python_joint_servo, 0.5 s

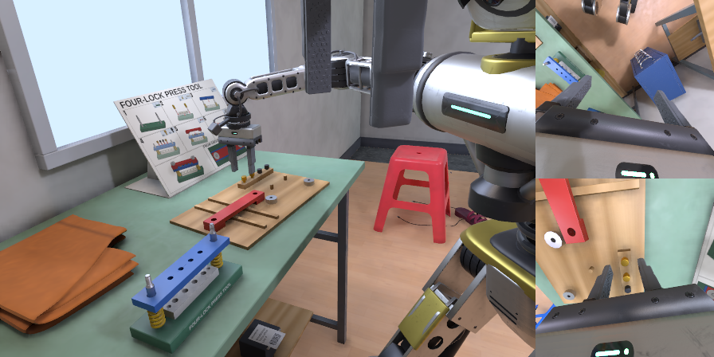R joints 106 89 -112 89 -89 84 -51, 363 -538 66, 0 0 -100, 78 -62 0, 45. L joints 153 37 -118 95 138 -101 50, 361 180 382, 0 0 -100, 0 100 0, 110. Torso joints 330. Base. Camera 461 421 424, -16 -91 -38, -98 20 -7
right.servo_j([1.852, 1.547, -1.954, 1.554, -1.562, 1.472, -0.891])
right.gripper.move(0.045)
left.servo_j([2.669, 0.644, -2.066, 1.659, 2.412, -1.762, 0.876])
left.gripper.move(0.110)
torso.move(0.330)
base.move(0.000, 0.000, 0.000)

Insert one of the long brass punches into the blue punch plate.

right.servo_j([1.801, 1.536, -1.980, 1.544, -1.557, 1.397, -0.891])
right.gripper.move(0.028)
